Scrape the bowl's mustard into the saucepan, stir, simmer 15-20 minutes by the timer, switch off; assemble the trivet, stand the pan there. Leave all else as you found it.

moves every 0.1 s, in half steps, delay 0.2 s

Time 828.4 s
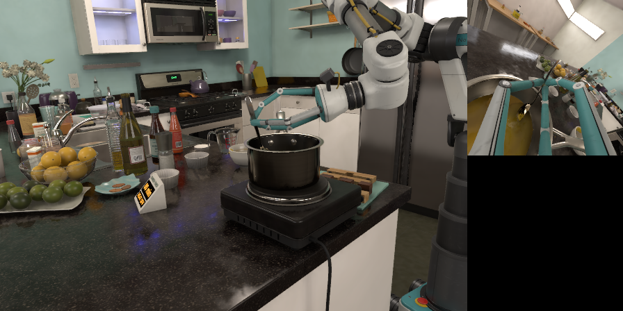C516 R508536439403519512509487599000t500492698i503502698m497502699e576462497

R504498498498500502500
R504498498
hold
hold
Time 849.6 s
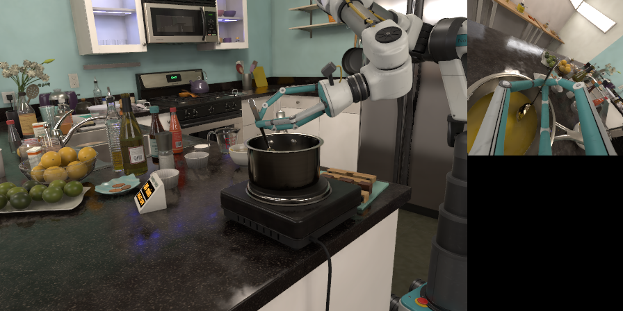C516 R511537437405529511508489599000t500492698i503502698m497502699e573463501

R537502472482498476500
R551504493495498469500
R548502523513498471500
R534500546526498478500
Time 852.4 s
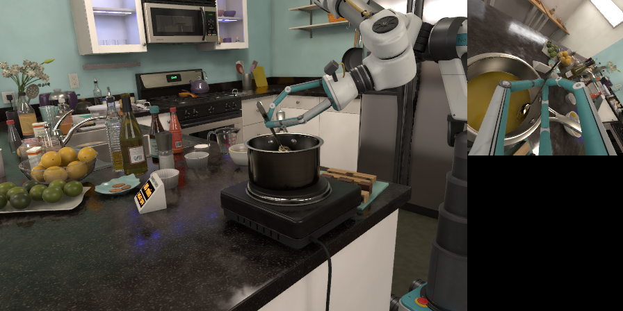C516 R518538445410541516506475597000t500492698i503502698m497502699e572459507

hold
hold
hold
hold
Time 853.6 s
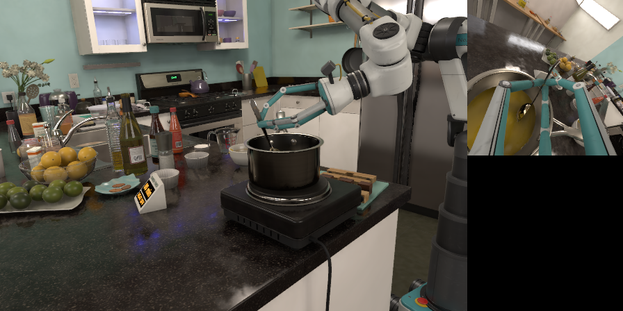C516 R512537437406533510508491599000t500492698i503502698m497502699e572463502

R532500483490498483500
R529496535519498486500
R515494574541498494500
R492494586550500507500
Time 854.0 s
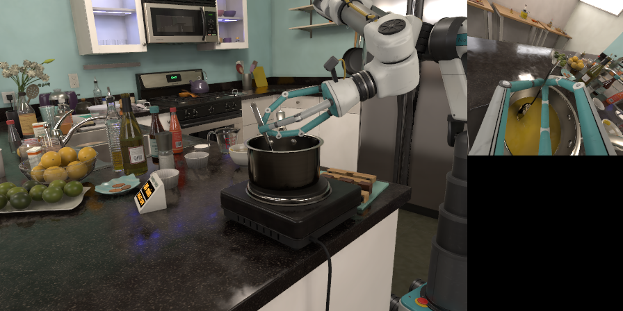C516 R514538428408539504507506600000t500492698i503502698m497502699e572464503

R475494572547500517500
R473494533526500523500
R478494496504500520500
R496496461479500508500
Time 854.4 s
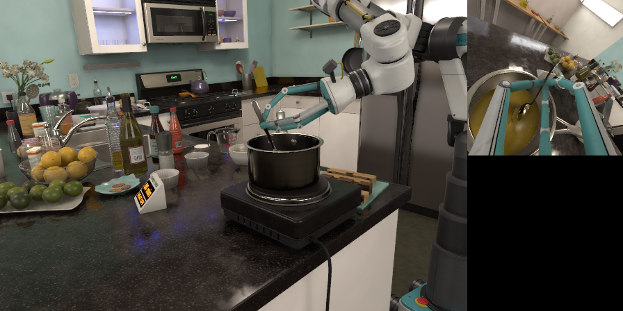C516 R513537441407533513507482598000t500492698i503502698m497502699e572461505

R514498441463500492500
R541502434458500476500
R558506441463500464500
R555504471481500466500
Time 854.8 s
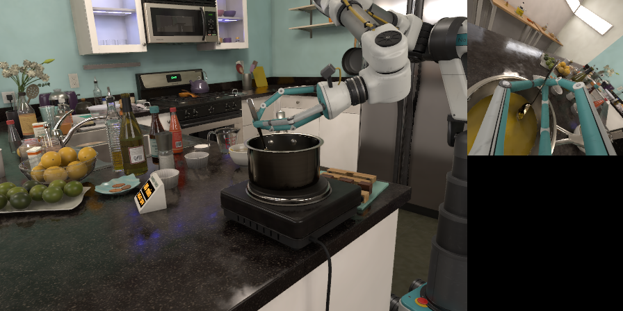C516 R512537436406532509507492599000t500492698i503502698m497502699e572464503

R538502504500498476500
R502494536520498500500
R471490551530498521500
R448488543530500539500
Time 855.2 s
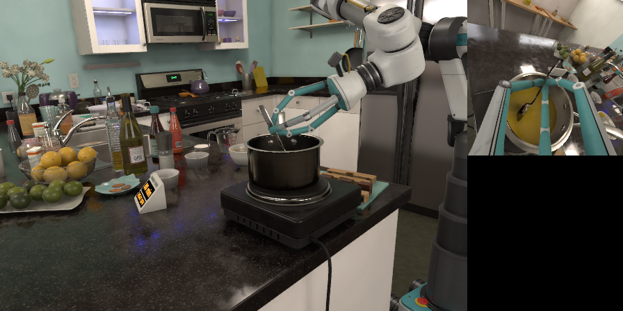C516 R519539431412548506507500600000t500492698i503502698m497502699e571463506

R441490524521500548500
R454492499504500541500
R476494484489500525500
R507496475482500498500
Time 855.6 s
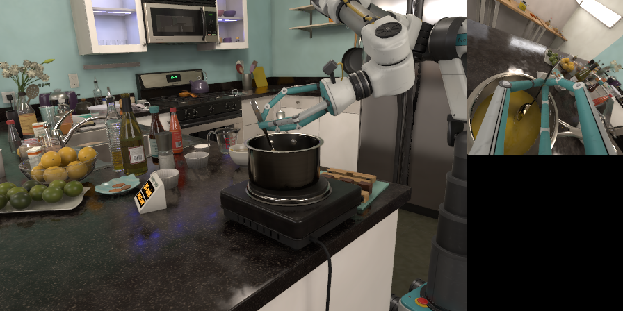C516 R511537438405528511508487599000t500492698i503502698m497502699e572464502

R533498473480500474500
R560504486488500455500e490480535
R574506499499498448500
R564504518512498459500
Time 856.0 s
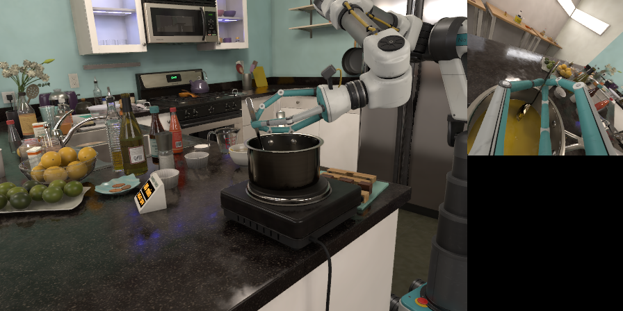C516 R511537434405530509508496600000t500492698i503502698m497502699e572464503

R537500528518498478500
R494494523515498508500
R457490512507500531500
R439490490493500546500
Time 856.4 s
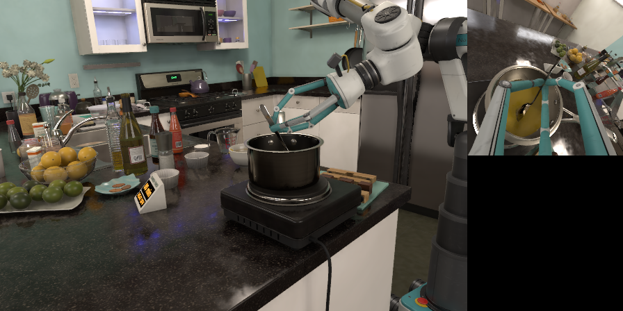C516 R520539437413548510506489599000t500492698i503502698m497502699e571461507

R440492472481500546500
R458494460475500534500
R480496458474498516500
R515498475485498490500
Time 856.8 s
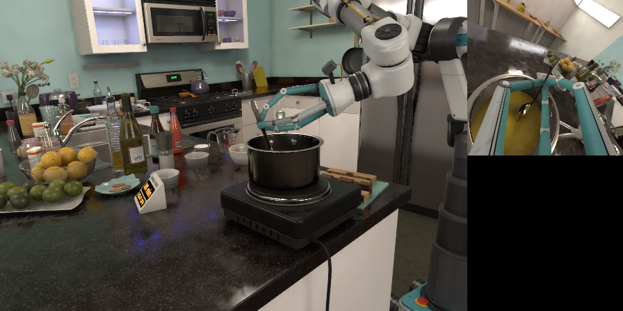C516 R510537436405528509508494600000t500492698i503502698m497502699e573465501

R542498500501498472500
R559500534522500462500
R560502560538498464500
R540502566540500478500
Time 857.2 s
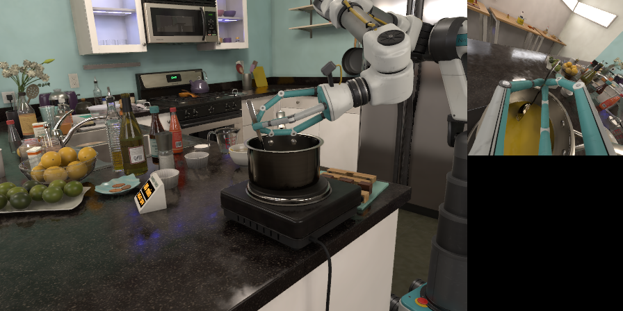C516 R512537432406533507507500600000t500492698i503502698m497502699e572464504

R514500558535500493500
R485494527517500510500
R470492497500500520500
R472492483
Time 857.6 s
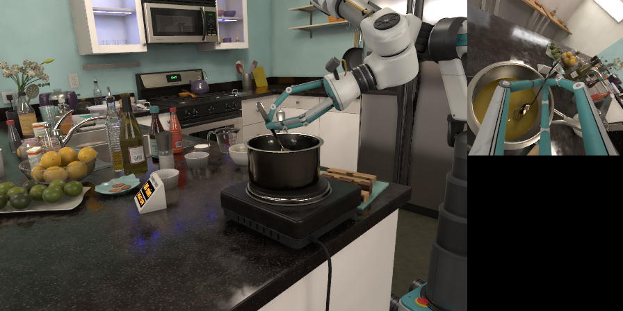C516 R518538443410542514506480598000t500492698i503502698m497502699e571460507

R485494486495500512500
R497496494
hold
hold
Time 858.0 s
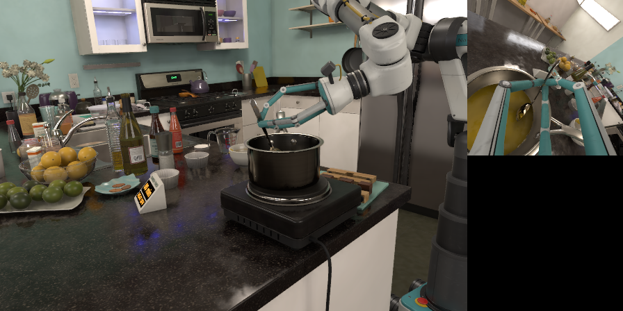C516 R513537441407534513507482598000t500492698i503502698m497502699e572462505

hold
hold
hold
hold
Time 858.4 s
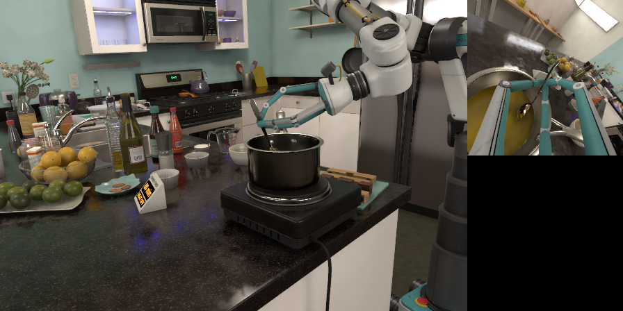C516 R513537441407534513507482598000t500492698i503502698m497502699e572462505

R489498491497498512500
R476496480492498523500
R470498461477498528500
R477498445464498523500
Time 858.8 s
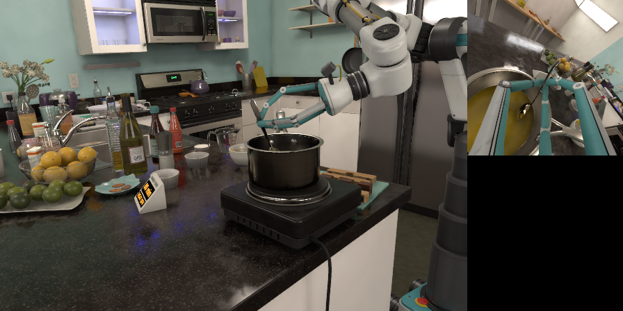C516 R512537441406531513507483598000t500492698i503502698m497502699e572463503

R505502434458498500500
R533504433460496476500
R564504462478496456500
R580504502501496448500
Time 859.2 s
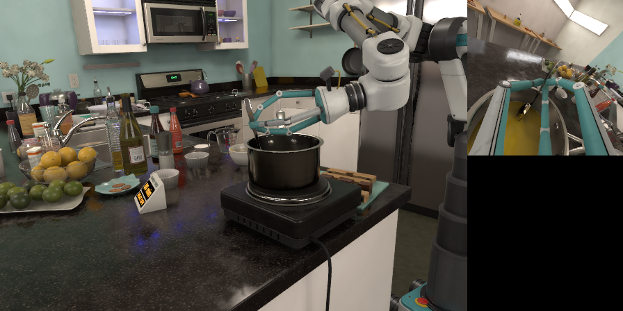C516 R509537432404525507508502600000t500492698i503502698m497502699e572467500

R570502547528496459500
R543500577545496474500
R498496586550498503500
R460492574546498527500
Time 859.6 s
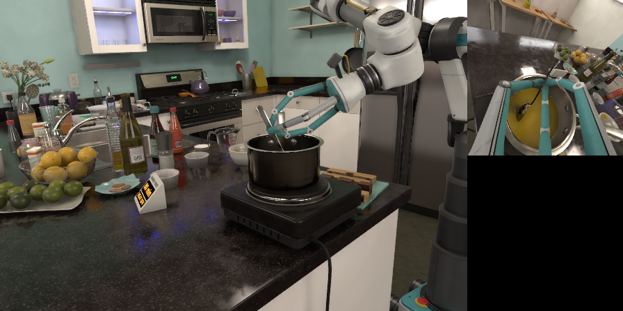C516 R520540432413548506506498600000t500492698i503502698m497502699e570463507

R437488532524500547500
R433486483499498552500
R449490447472498543500
R471494427455496526500
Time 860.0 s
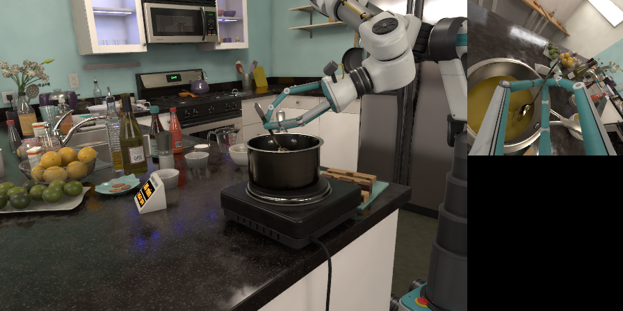C516 R513538443407533514507479597000t500492698i503502698m497502699e572463504

R506500422450496497500e500522484
R535504429456496474500
R566504460476496455500
R580504500499496448500
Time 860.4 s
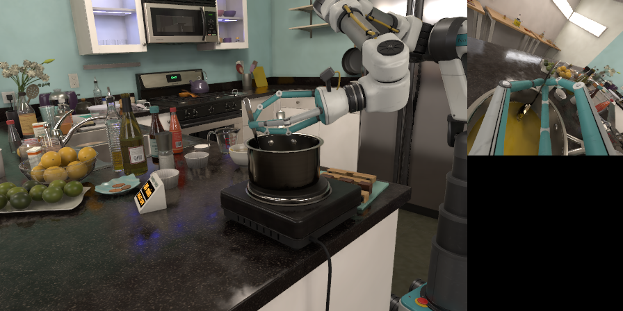C516 R509537432403525507508501600000t500492698i503502698m497502699e572467500

R568502541522496456500
R540498562537498473500
R501494554534498499500
R466490535522500522500
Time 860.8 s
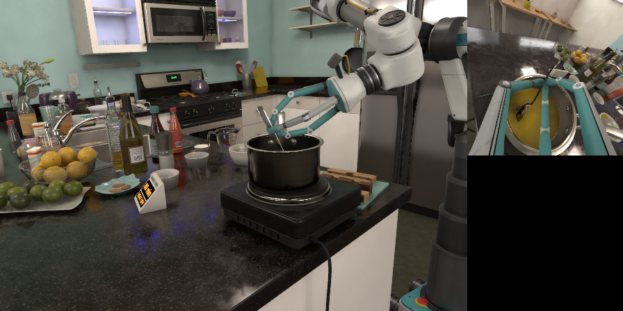C516 R520540432413548506506500600000t500492698i503502698m497502699e570463507

R443490504504500543500
R436488482489500551500
R447492467480500542500
R470496463475500526500
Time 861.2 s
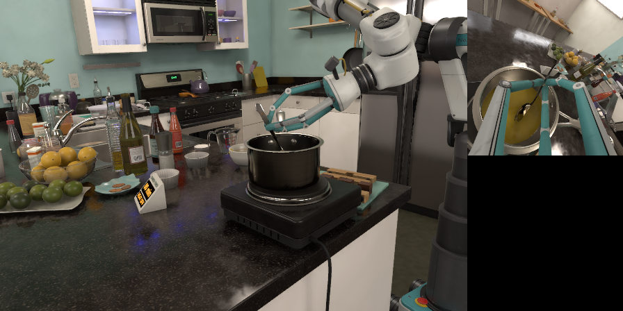C516 R514538438408537510507490599000t500492698i503502698m497502699e571464504

R503498474484500500500
R533500493498498478500
R556500524516498463500
R563500550530498459500
